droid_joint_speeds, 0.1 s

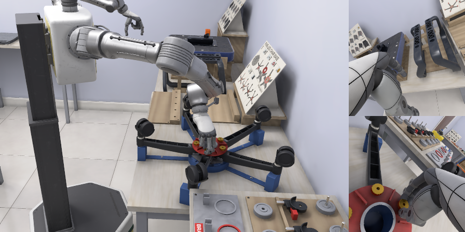R joints 72 80 -101 104 -117 83 -35, 466 -500 874, 0 -1 -100, -12 -99 1, 15, tips 16 34 134, 26 67 135, 7 65 134, -11 47 60. L joints 106 119 -119 131 71 -43 40, 485 521 1093, 0 0 -100, -100 0 0, 53, tips 11 -4 134, 17 -98 136, 7 -47 80, -11 -44 71. Torso joints 762. Base. Camera -137 -1511 1620, 36 81 -46, 92 -39 4

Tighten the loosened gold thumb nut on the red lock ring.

[0.00, 0.00, 0.00, 0.00, 0.00, 0.00, 0.00, 0.97, 0.010, -0.111, 0.031, 0.010, 0.060, 0.010, -0.008, 0.032, 0.011, 0.000, 0.000, 0.000, 0.00, 0.00, 0.00, 0.00, 0.00, 0.00, 0.00, 0.49, 0.000, 0.000, 0.000, 0.000, 0.000, 0.000, 0.000, 0.000, 0.000, 0.000, 0.000, 0.000, 0.000, 0.000, 0.000, 0.00]
